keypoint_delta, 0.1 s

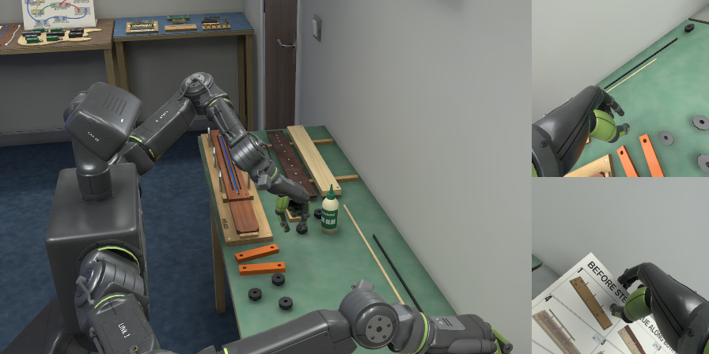R 314 665 602, 47 88 -9, 87 -44 25, 30, tips 15 24 124, 24 69 125, 6 69 125, -10 40 65, -22 40 58. L 65 785 1168, 2 100 -7, -98 0 -20, 7, tips 15 -31 125, 15 -63 125, 7 -43 74, -10 -40 66, -22 -39 59. Base. Camera 916, 0 48 87, 100 0 0

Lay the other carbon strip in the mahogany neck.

R500500500496502499504498502t500499500i500501500m500500499r500500501l501499501 L500500500505500501496500499t500500500i500500500m500500500r500500500l500500500 B500500500
